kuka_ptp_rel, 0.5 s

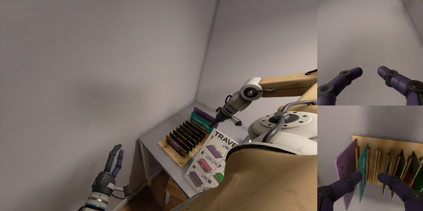R joints 51 108 -83 113 -40 -12 1, 235 -610 144, 30 -15 -94, -3 99 -17, 24, tips 0 -21 146, 0 20 147. L joints 31 15 -94 102 40 -17 25, 369 -104 230, 66 -75 0, 0 0 -100, 23, tips 0 20 146, 0 -20 147. Torso joints 695. Base. Head -40 39. Camera 77 -58 666, 59 -50 -63, -65 -76 0

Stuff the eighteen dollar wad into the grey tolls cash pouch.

R: PTP_REL {A1 1.40, A2 -16.07, A3 6.16, A4 -7.94, A5 -10.20, A6 1.59, A7 9.12}
R: GRIP(24.0)
L: PTP_REL {A1 -0.12, A2 0.09, A3 -0.10, A4 0.27, A5 0.20, A6 0.01, A7 -0.29}
